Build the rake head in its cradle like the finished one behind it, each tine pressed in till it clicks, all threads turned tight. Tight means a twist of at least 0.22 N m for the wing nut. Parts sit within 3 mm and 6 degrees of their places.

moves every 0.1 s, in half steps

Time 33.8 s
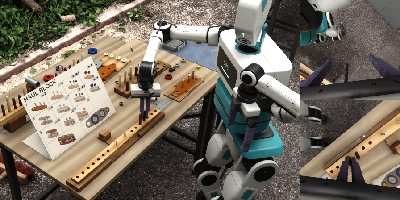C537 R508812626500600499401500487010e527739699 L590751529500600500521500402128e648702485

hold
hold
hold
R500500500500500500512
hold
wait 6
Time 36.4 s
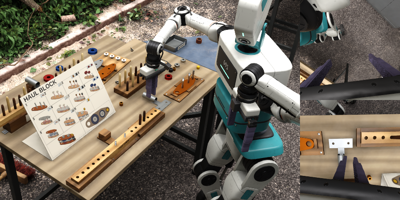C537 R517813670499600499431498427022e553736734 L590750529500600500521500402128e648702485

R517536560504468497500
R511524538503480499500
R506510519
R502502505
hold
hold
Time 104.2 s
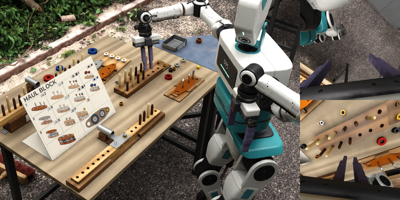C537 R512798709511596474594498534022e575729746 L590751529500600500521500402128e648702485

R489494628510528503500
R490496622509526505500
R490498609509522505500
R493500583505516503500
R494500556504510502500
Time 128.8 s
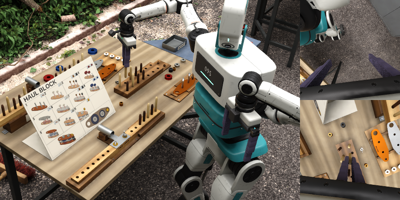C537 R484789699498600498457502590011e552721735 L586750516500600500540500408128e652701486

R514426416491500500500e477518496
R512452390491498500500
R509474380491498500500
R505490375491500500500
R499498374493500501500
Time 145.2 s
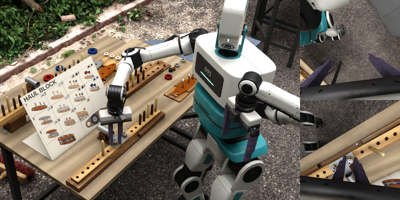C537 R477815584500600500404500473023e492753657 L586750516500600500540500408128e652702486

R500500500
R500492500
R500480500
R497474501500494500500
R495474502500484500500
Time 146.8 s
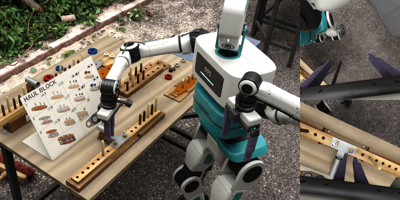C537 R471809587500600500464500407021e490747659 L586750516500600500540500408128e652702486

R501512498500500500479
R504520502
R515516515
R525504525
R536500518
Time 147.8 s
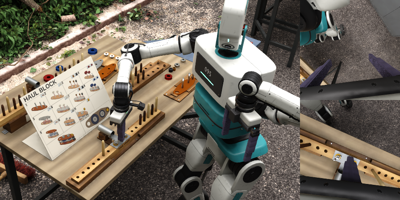C537 R483813585500600500464500407000e491750660 L586750517500600500540500408128e652702486

R486500456
R477500460
R466500479
R459500500
R456498514
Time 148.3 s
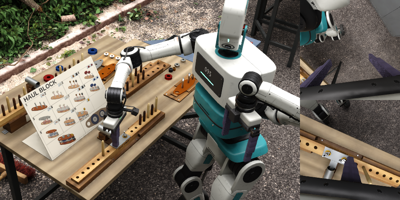C537 R477813578501600500464501407000e491748652 L586750516500600500540500408128e652702486

R457500524
R479500534
R499500543
R513500543
R521502541
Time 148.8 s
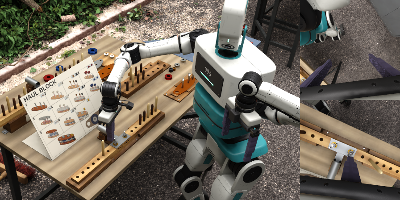C537 R473812587500600500464499407000e491748660 L586750516500600500540500408128e652702486

R534502521
R544500499
R545500484
R542500478
R523500467
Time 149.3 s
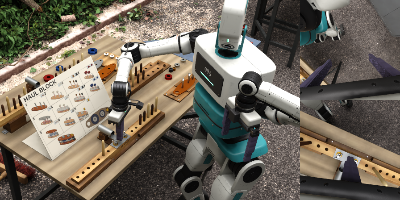C537 R483813587500600500464500407000e491749662 L586750516500600500540500408128e652702486

R503500458
R488500455
R478500458
R465500481
R458500502
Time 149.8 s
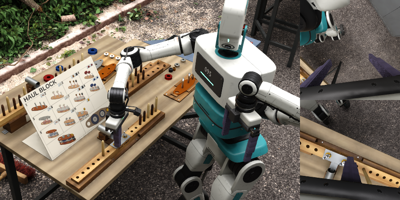C537 R479813578500600500464501407000e491748652 L586751516500600500540500408128e652701486

R456500514
R458500522
R477500533
R497500542
R512500545
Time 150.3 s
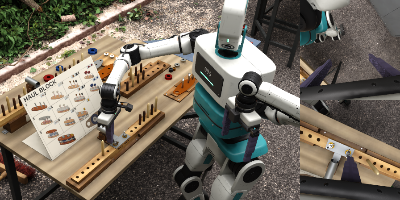C537 R472813584500600499464499407000e491748658 L586751516500600500540500408128e652702486

R522502542
R535502519
R542500498e504512502
R544500486
R544500478
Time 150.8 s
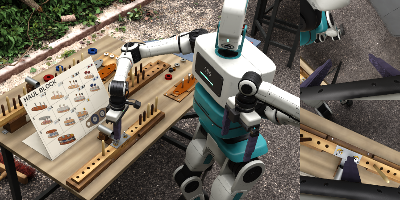C537 R480813589499600500464500407000e491750663 L586750516500600500540500408128e652702486

R523500467
R503502458
R488500455
R478500458
R465500481
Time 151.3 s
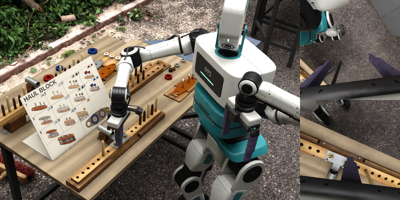C537 R481813578500600500464500407000e491749652 L586751516500600500540500408128e652701486

R458500502
R456500514
R458500522
R477500533
R497500542
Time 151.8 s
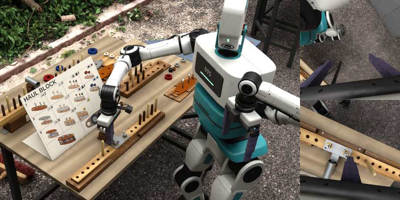C537 R471813582500600500464500407000e491748655 L586751516500600500540500408128e652702486

R513500543
R522502542
R534502521
R544502499
R544500486
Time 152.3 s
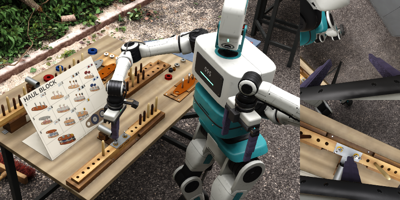C537 R478813590499600500464499407000e491749664 L586750516500600500540500408128e652702486

R543498480
R527488488
R513482498
R504486500
hold
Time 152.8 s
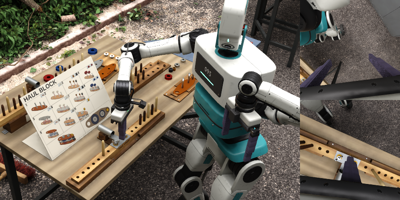C537 R485811587500600500464500407000e491749662 L586750516500600500540500408128e652702486

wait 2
R500500500500500500540
R500500500500500500540
R500500500500500500540
R500500500500500500540
R500500500500500500540
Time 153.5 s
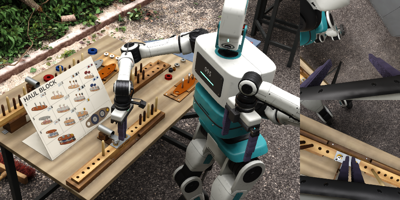C537 R485810587500600500464500407019e491749662 L586750516500600500540500408128e652702486

R500500500500500500522
hold
hold
R483500493500498500500
R458500481500492500500
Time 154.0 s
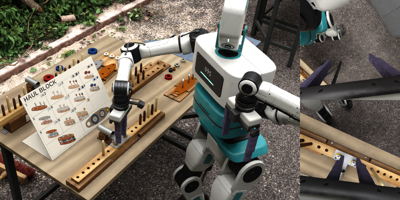C537 R482810586500600500465500406041e491749661 L586750516500600500540500408128e652702486

R456508480500490500500
R478520490
R495524497
R500522500
R502514501
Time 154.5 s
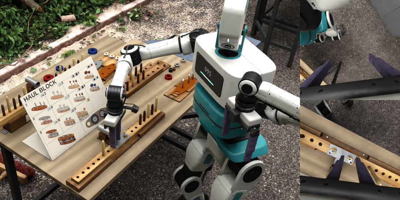C537 R477816584500600500469500405041e491750658 L586750516500600500540500408128e652702486

hold
R500500500
hold
hold
R500500500500500500460
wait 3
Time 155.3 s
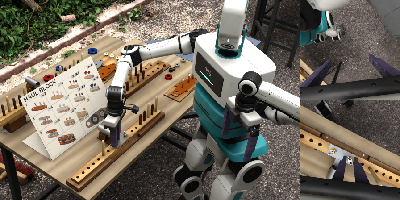C537 R477816584500600500469500405015e491750658 L586750516500600500540500408128e652702486

hold
hold
R498500499500526500500
R498500499500572500500
R498500499500604500500
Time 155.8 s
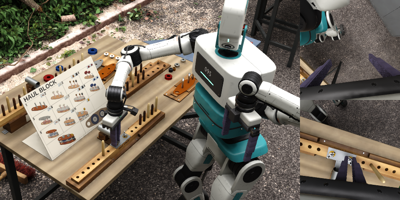C537 R477816584500600500446500416014e491751658 L586750516500600500540500408128e652702486

R498500499500614500500
R500500500500614500500e506522497
R500500500500614500500
R498500499500596500500
R498500499500564500500
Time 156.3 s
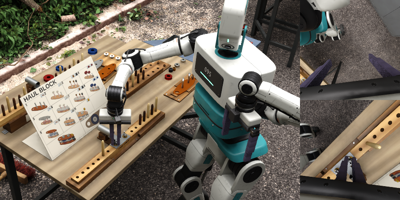C537 R477816584500600500400500504014e493755657 L586750516500600500540500408128e652702486

R500500500500544500500
R500500500500538500500
R500500500500538500500
R498500499500538500500
R498500499500554500500
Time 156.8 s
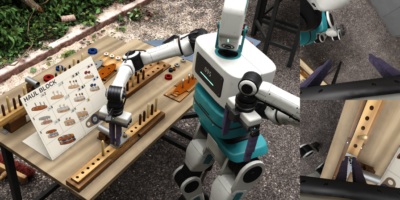C537 R477816584500600500409500542014e494757657 L586750516500600500540500408128e652702486

R498500499500586500500
R498500499500594500500
R498500499500576500500
R498500499500560500500
R498500499500554500500e507514495
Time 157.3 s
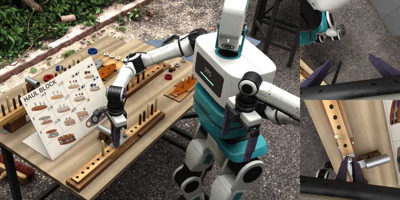C537 R478816584500600500460500592014e495760656 L586750516500600500540500408128e652702486

R498500499501546498500
R497500501501532498500
R497500501502522501500
R497500501501520503500
R497500501499520502500
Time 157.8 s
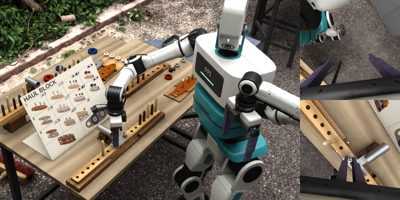C537 R478816584500600500489500599014e496762655 L586750516500600500540500408128e652702486

R497500501500518500500
R497500501500520500500e496492503
R500500500500496500500e500500500
hold
hold
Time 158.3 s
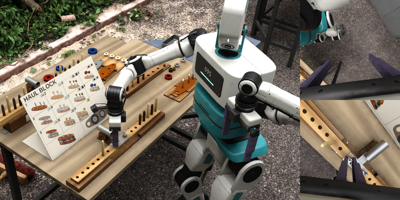C537 R477816584500600500494500600014e496763655 L586751516500600500540500408128e652702486

hold
hold
R500500500500508500500
R500500500500520500500
R500500500500526500500e496494503
R500500500500524500500e493486505
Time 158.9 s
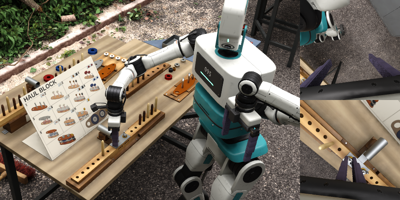C537 R477816584500600500505500600014e496762655 L586751516500600500540500408128e652702486

R500500500500516500500
hold
hold
R500500500500504500510
R500500500500504500508
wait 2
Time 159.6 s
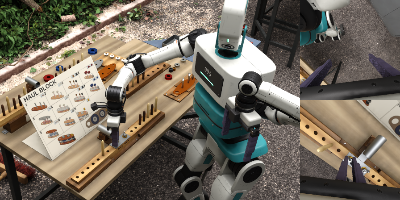C537 R477816584500600500510500599014e496761656 L586750516500600500540500408128e652702486

hold
hold
R502496501
R502476501
R501456507498502499500e487470511
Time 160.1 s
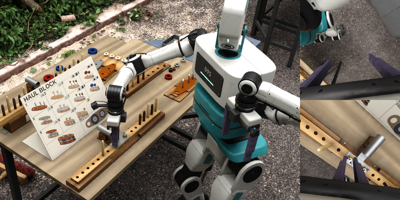C537 R478814584500600500512500599022e495761656 L586750516500600500540500408128e652702486

R503460531494510499500e487470545
R506474560489520499500e498488583
R507480591484530496500
R509478612481538494500
R508478623481542489500
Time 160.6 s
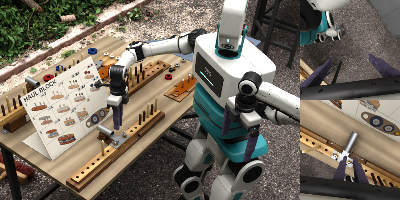C537 R479805603501599487534512593022e498757682 L586750516500600500540500408128e652702486

R507480625480544487500
R505482624479546484500
R502484625478544481500
R498486624480542478500
R495486625483540477500
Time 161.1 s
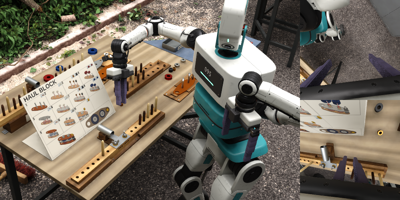C537 R481801638506594466571520567022e522741721 L586750517500600500540500408128e652702486

R492486626486538476500
R490488627486534476500
R487490627487530477500
R485492627489526478500
R487494619493520480500
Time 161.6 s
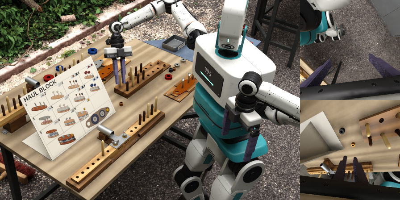C537 R478797673512586450592510539022e538717730 L586750516500600500540500408128e652702486

R489494606496514482500
R491496582498510487500
R494498556499508490500
R498500529
hold
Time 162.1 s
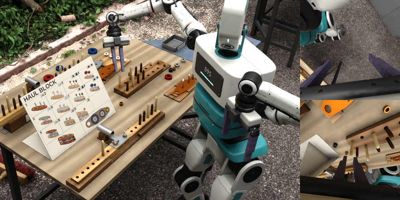C537 R476796693516583446596501529022e537718730 L586750516500600500540500408128e652702486

hold
R501500498
R500504500
R500526500
R503548499
